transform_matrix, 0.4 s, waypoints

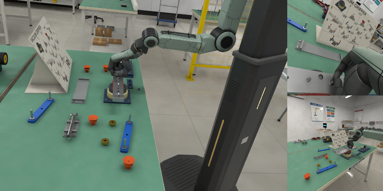R 333 411 889, 3 3 -100, 82 56 4, 0, tips 18 51 126, 26 61 129, 8 55 76, -13 52 67. Base. Camera -645 1004 1432, 69 -54 -48, -56 -82 11
matrix: -0.566 0.824 0.032 0.333 0.825 0.565 0.032 0.411 0.009 0.044 -0.999 0.889; gripper: 0.000; thumb: 0.018 0.051 0.126; index: 0.026 0.061 0.129; middle: 0.008 0.055 0.076; ring: -0.013 0.052 0.067
base: 0.000 0.000 0.000

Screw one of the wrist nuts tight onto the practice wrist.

matrix: -0.386 0.922 0.036 0.327 0.922 0.386 0.014 0.411 -0.001 0.039 -0.999 0.885; thumb: 0.026 0.070 0.114; index: 0.031 0.041 0.115; middle: 0.008 0.054 0.076
